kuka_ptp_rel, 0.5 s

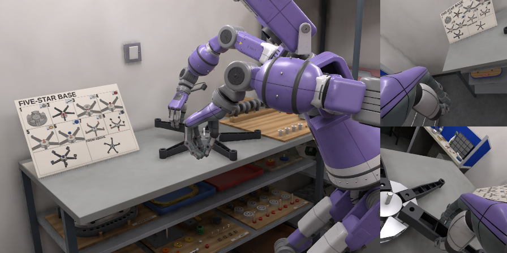R joints -27 142 -12 70 -145 -57 -128, 533 -416 70, 8 -3 -100, 41 91 0, 25, tips 15 27 124, 23 66 125, 7 66 125, -10 43 56. L joints 92 107 -48 133 95 -61 19, 380 338 222, 0 0 -100, -97 24 0, 0, tips 14 -41 123, 22 -50 125, 4 -50 125, -13 -51 122. Torso joints 389. Base. Camera 320 1303 582, 9 -95 -29, -100 -8 -4

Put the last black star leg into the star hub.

R: PTP_REL {A1 -1.78, A2 -0.42, A3 0.98, A4 -0.56, A5 0.35, A6 0.66, A7 -0.77}
R: GRIP(9.9)
L: PTP_REL {A1 0.02, A2 0.05, A3 -0.04, A4 0.00, A5 0.03, A6 0.04, A7 -0.05}
